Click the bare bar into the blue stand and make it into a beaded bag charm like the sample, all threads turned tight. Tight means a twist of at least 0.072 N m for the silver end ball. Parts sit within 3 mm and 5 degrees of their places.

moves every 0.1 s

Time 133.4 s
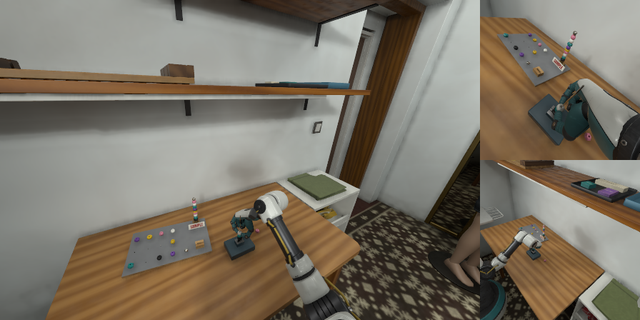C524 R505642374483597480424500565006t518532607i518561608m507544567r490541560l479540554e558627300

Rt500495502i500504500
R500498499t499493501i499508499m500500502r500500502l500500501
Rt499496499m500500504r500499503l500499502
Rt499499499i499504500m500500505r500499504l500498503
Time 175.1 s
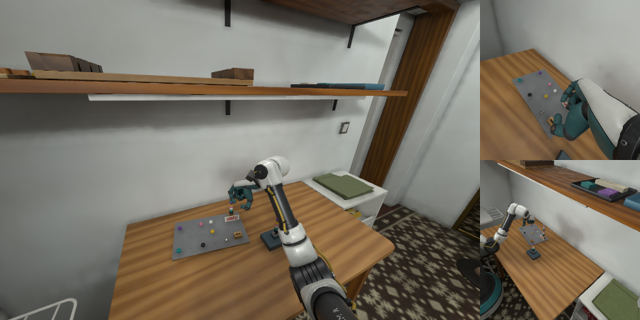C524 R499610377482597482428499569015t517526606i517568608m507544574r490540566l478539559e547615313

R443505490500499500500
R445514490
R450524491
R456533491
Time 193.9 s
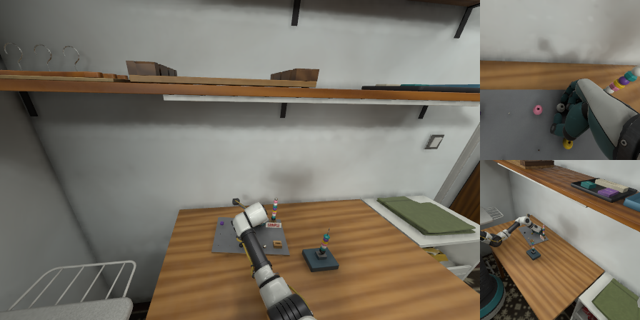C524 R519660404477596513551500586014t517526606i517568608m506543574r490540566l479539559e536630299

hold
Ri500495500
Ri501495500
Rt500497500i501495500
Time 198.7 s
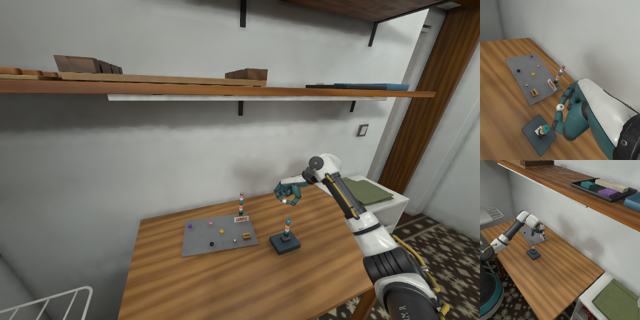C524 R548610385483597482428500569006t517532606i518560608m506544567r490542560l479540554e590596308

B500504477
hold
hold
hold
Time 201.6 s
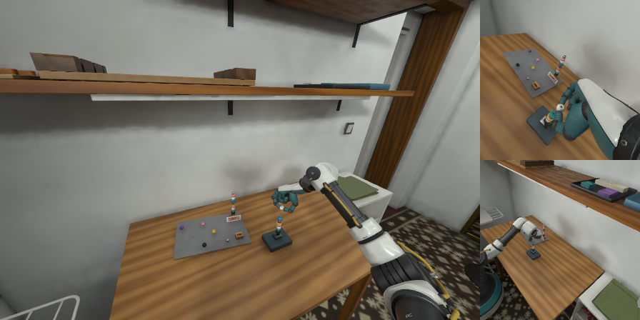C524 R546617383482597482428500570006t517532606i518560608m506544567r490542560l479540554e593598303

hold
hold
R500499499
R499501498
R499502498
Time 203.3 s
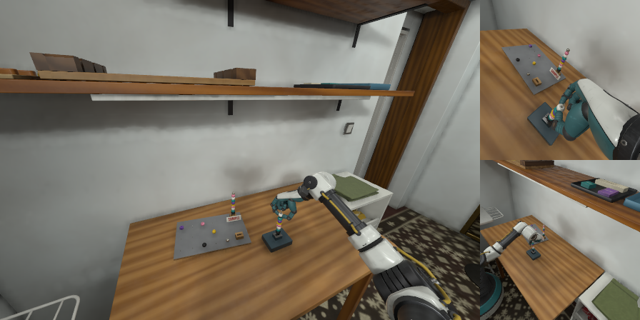C524 R546626383482597481428500570005t517532606i518560608m506544567r490542560l479540554e593600301

hold
hold
R500498498
Ri500498499
Rt500500499i500499500
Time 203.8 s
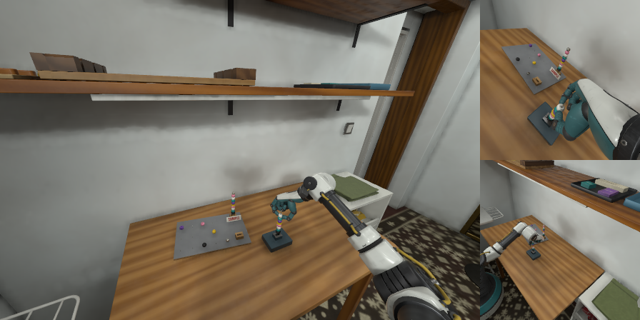C524 R546626383482597481428500570005t517532606i518561608m506544568r490542560l479540554e593601301

Rt500498500i500502500
Rt500495501i500504499
Rt499493501i499507499m500500501r500500501l500500501
Rt500496500i499506500m500499504r500500502l500500502
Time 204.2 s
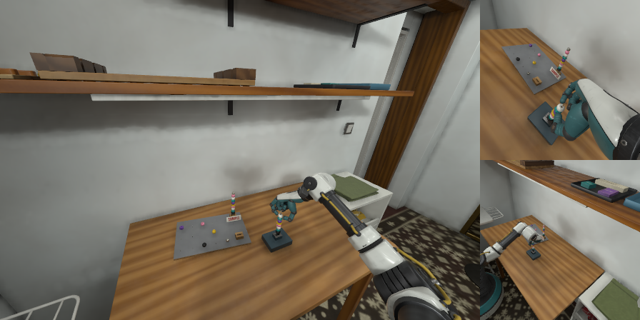C524 R546626383482597482428500570014t517526607i518566607m506544568r490542560l479540555e593601301

Rm500499505l500500503
Rr500500502
R501495499m500500503r500500502
R503489500r500500502l500500502
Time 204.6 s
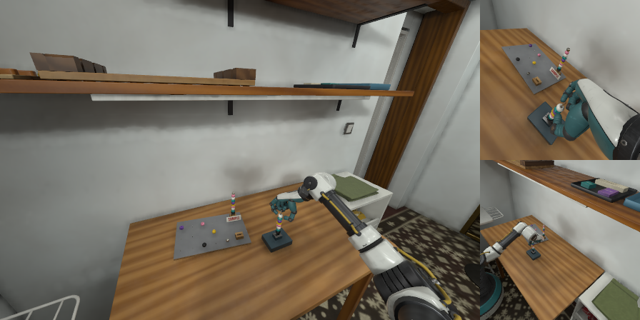C524 R546626383482597482428500570015t517526606i517569608m506543574r490542563l478540558e593600301

R506477501i500499500r500500502
R509461502
R500458504r500499501l501499501
R477469507
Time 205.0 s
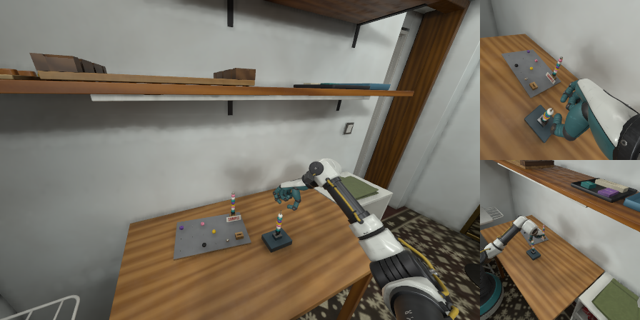C524 R547612385482597482429500570015t517526606i517568608m506543574r490541565l478539559e592596305

R456484509500501500500r500499501
R446493510500505500500
R445497510500509499500
R446498510500512499500
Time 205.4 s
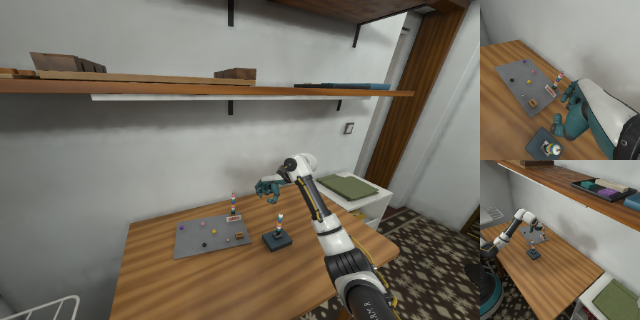C524 R526610389480597483435500576015t517526606i517568608m506543574r490541566l479539560e571605313

R447498509500514500500
R447499509500515500500
R447502509501515500500
R448509509501515499500
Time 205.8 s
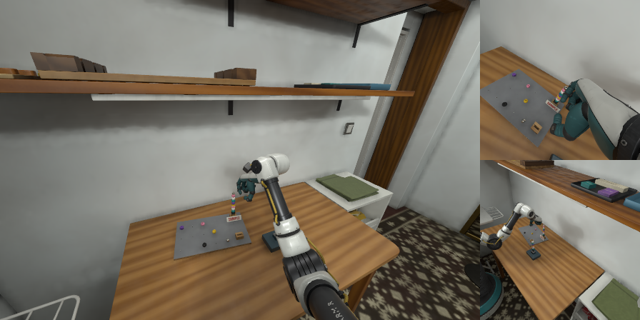C524 R504611393477596487452500588015t517526606i517568608m506543574r490541566l479539560e546611316

R453519508500515499500
R457528507500515499500
R461534507501515500500
R462537506501515500500
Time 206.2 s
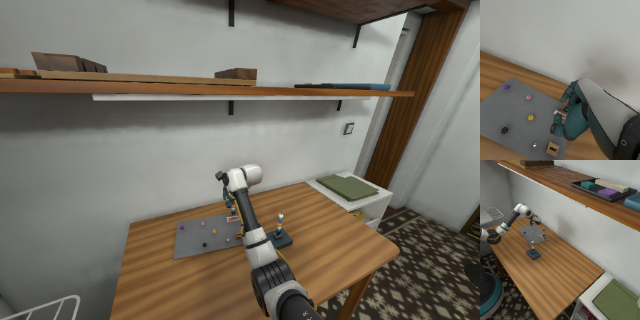C524 R487623397475596492472501596015t517526606i517568608m506543574r490541566l479539560e526615311

R463538506501515499500
R463538506501515499500
R463539507501514500500
R464540507501513500500
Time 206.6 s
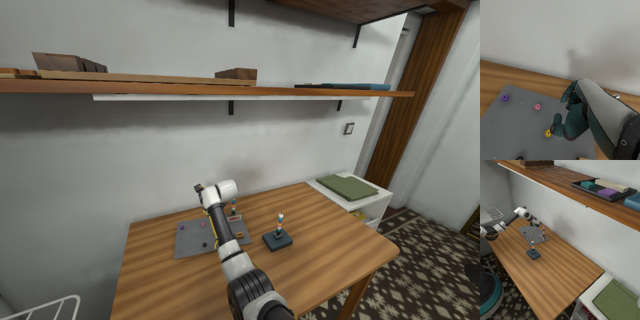C524 R471639400474597497492501600015t517526606i517568608m506543574r490541566l479539560e512617305

R470536505501510500500
R481531502
R493521501
R499512500
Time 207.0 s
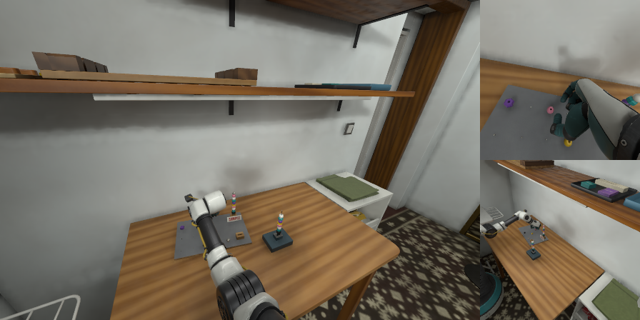C524 R464650402474597499499500600015t517526606i517568608m506543574r490541566l479539560e506615303

R500505499
hold
hold
hold
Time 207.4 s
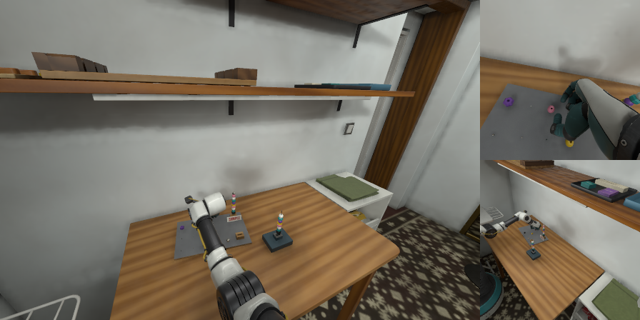C524 R464651402474597500499500600015t517526606i517568608m506543574r490541566l479539560e506615303

R493510499
R487521499
R488521499
R495512499
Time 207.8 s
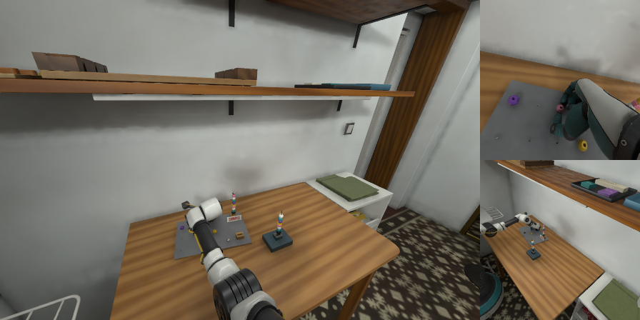C524 R460659402474597499499500600015t517526606i517568608m506543574r490541566l479539560e504614303

R500505499
hold
hold
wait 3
Rt500505500i500495500
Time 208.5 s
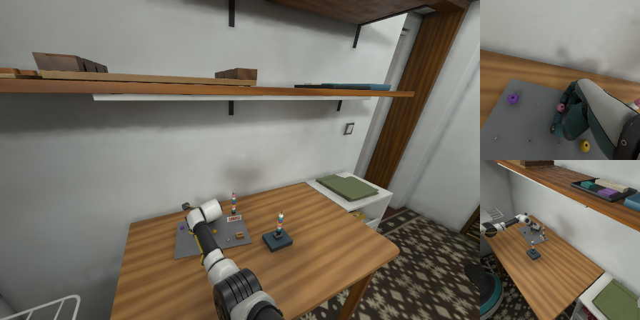C524 R461660402474597500499500600014t517526606i517568608m506543574r490541566l479539560e504614303

hold
Ri501495500
Ri501495500
Ri501495500
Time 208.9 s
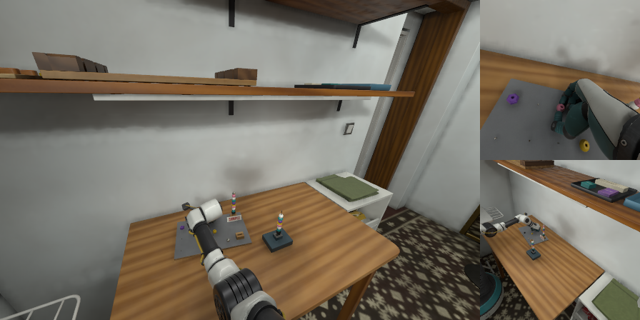C524 R461660402474597500499500600007t518531606i518561608m506543574r490541566l479539560e504614303

Rt499498500i500495500
Rt500500499i500499499
Rt500503499i500498498m500500497r500500498l500500498
Rt501505498i501496497r500500497l501500497
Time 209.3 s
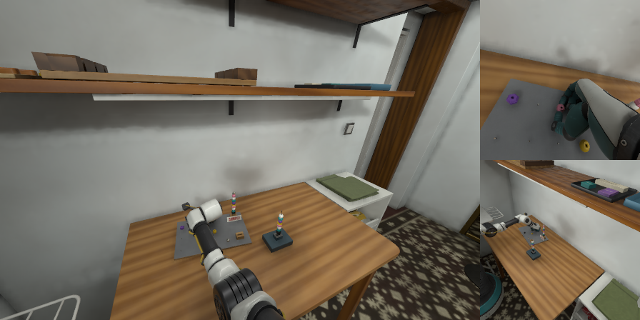C524 R461660402474597500499500600006t518531606i518560607m506543573r490541565l479539559e504614303

Rt500503499m500500497
R499496498t500503499i501495498m500500497r500500497l501501497
R499492498t499501500i500496499m500500497r500500497
R501484498t499500500i500497500m500500497l500500498
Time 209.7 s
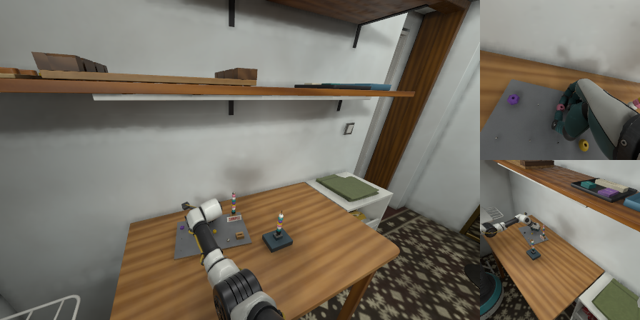C524 R461658402474597500499500600005t518532606i518560608m506543569r490541561l479540555e504614303

R503476498r500501498l500501498
R511467497500498500500
R524459495500495500500t500501499l500501500
R534456493500492500500i501497498
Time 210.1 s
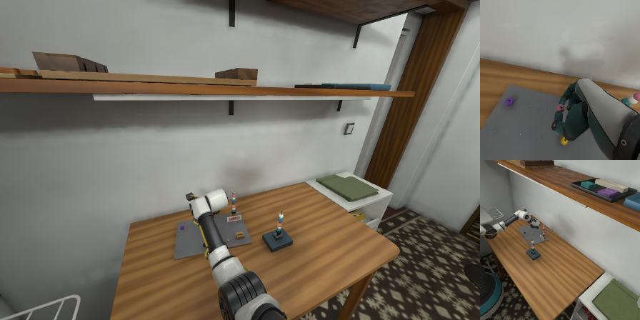C524 R467645401474597499494500600005t517531606i518560608m506543567r490541559l479541554e507616303

R539455492500489500500t501502499i501496498
R540456492499486499500m500501499l500500499
R540457492499485499500t500503499i501495498m500501498r500501498
R540457492500485500500t500503498m500500497l500501498
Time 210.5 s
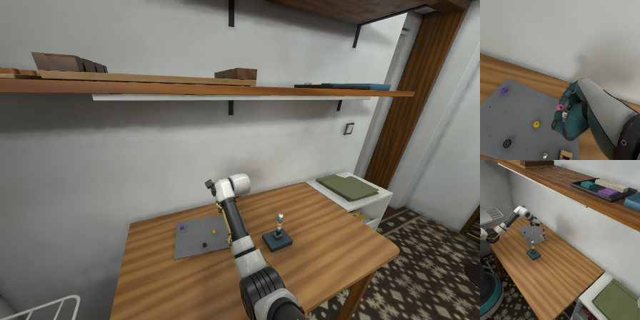C524 R484628398476597494476500597005t518532607i519560608m506544566r490542559l478541553e519618307

R542457491500485500500t500504498i501494497m500500497r500501498l500501498
R545463490499485500500m500501498r500501498
R549471490499485500500m500501498
R554482489499485500500l500500499
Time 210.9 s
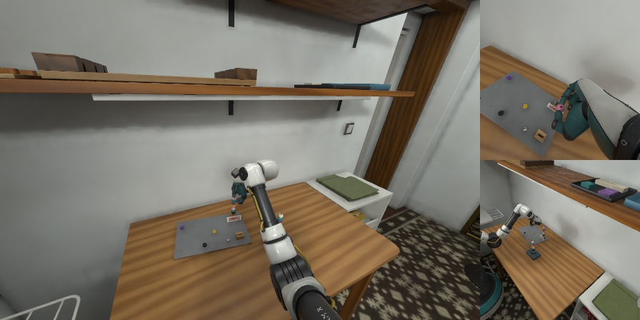C524 R503615394478597489456500590005t518532606i518560608m506545563r490543556l478542552e538614314

R556490489500486500500
R558496488500486501500
R557497488500485501500
R558498488499485501500
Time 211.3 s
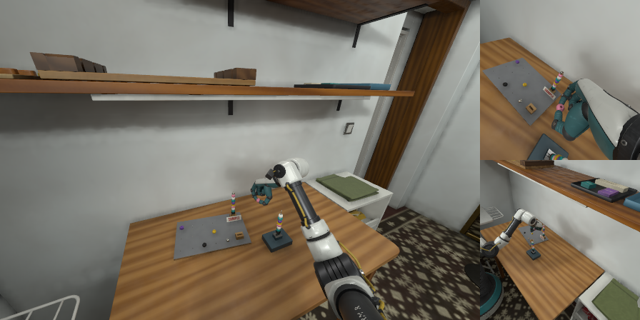C524 R526614390480597485438500579005t518532606i518560608m506545563r490543556l478542551e565610313

R558498489499486500500
R551498490500489500500
R539497492500493501500t499502498i500495497
R527498493t499501499i500497499m500500501
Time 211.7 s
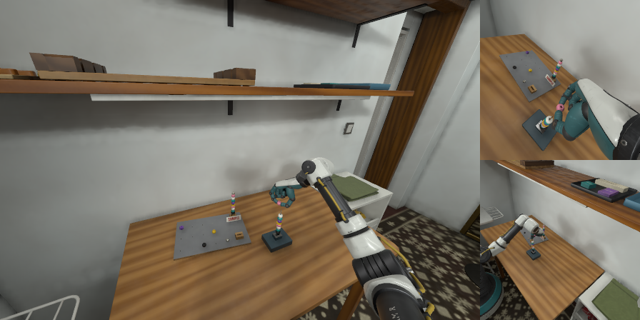C524 R545614387482597482428500570005t518532606i518560608m506545563r490543556l478542551e585600308

R516498496500499500500t499500499m500499502r500499502l501499502
R508498497m500499503
R503498498i501496498m500499503r500499503l501499503
R501498498m500500503
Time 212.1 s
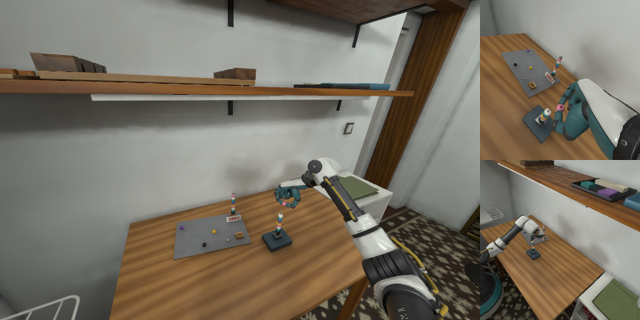C524 R549614386482597482428500569005t517531606i518560608m506544566r490542559l478540554e589597307

hold
hold
hold
R496501495
R493503492
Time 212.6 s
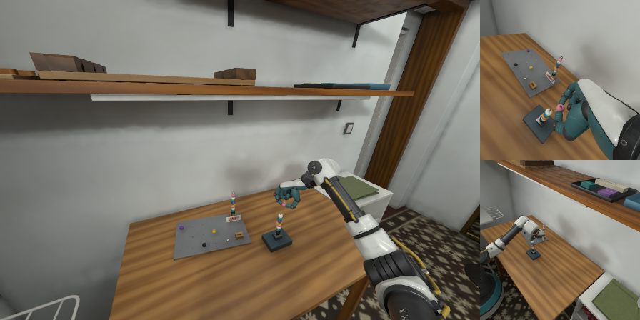C524 R548615385482597482428500569006t517531606i518560608m506544567r490542560l479540554e590597306

R493503491
R494503492
R496502494
R498502496
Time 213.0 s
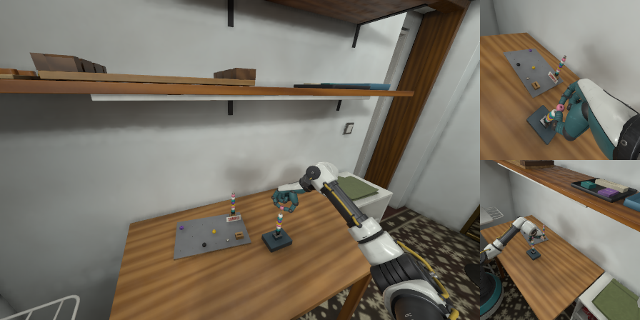C524 R546616383483597482428500569006t517531606i518560608m506544567r490542560l479540554e592598304

hold
R499500499
hold
hold
R500498498
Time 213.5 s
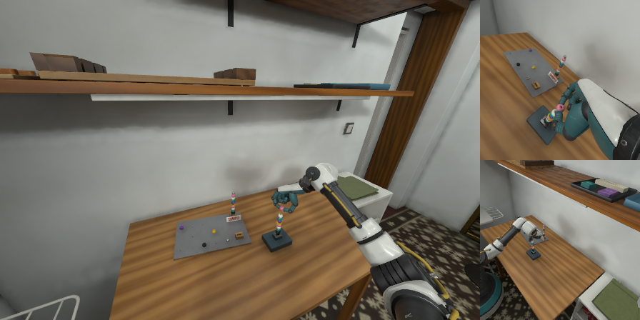C524 R546617383482597482428500569006t517531606i518560608m506544567r490542560l479540554e592598304

hold
hold
R499499499
R498500499
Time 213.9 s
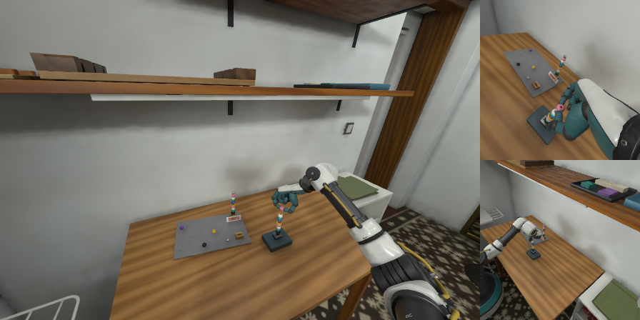C524 R546617383482597482428500569006t517531606i518560608m506544567r490542560l479540554e593598303

R498502499
R499502499
R500503499
R500502499
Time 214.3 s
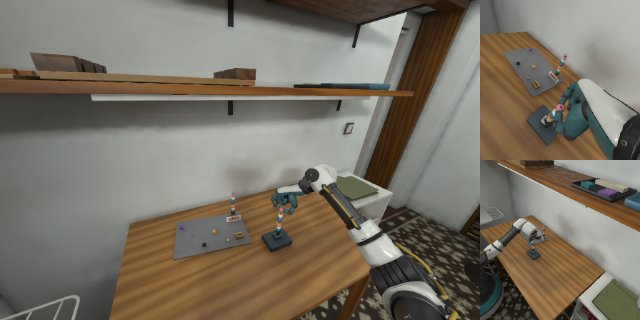C524 R546619383482597482428500569006t517531606i518560608m506544567r490542560l479540554e592599303

R499501498
R499499498
hold
R500498499
hold
R500499499
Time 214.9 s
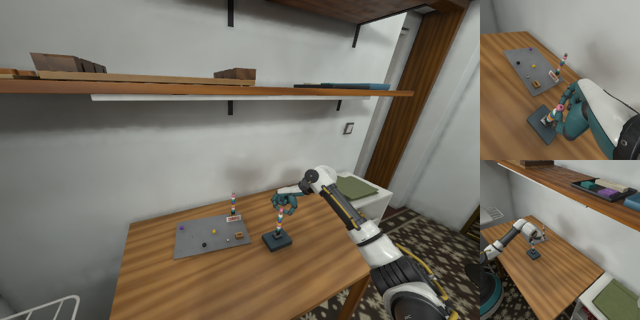C524 R546620383482597482428500569006t517531606i518560608m506544567r490542560l479540554e592599303

R499505499
R499510499
R500508499
hold
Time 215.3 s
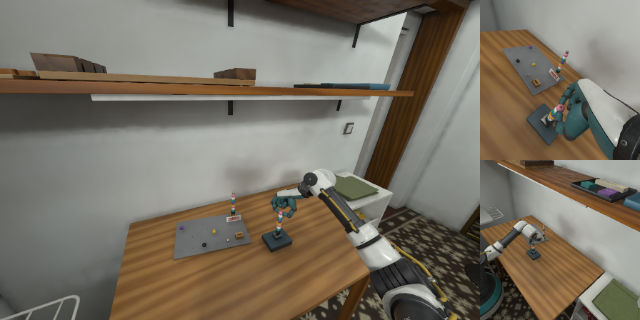C524 R546623383482597482428500569006t517531606i518560608m506544567r490542560l479540554e592600303

hold
hold
Ri500498499
Rt500501500i500499500
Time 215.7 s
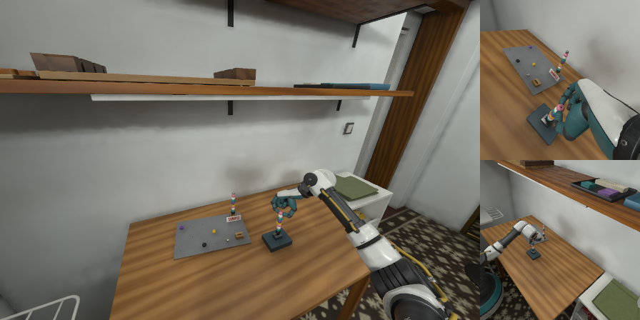C524 R546623383482597482428500569006t517531606i518560608m506544567r490542560l479540554e592600303

Rt500498500i500502500
Rt500496501i500504500
Rt500495500i500504500
Ri500504500
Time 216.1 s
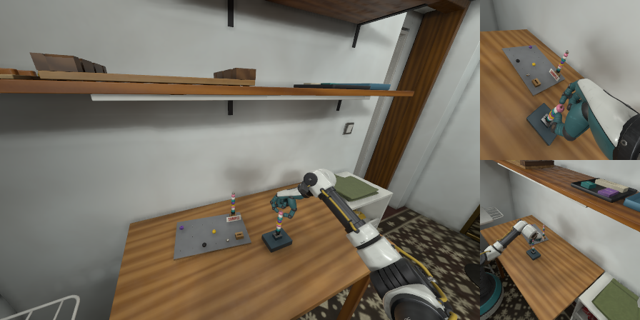C524 R546623383482597482428500569012t517527607i518564608m506544567r490542560l479540554e592600303

Rt500500499i499503499m500500503r500499503l500500502
Rt500501500m500499505r500498503
R500496498m500500505r500498503
R503490499m500500504r500499503l500500502
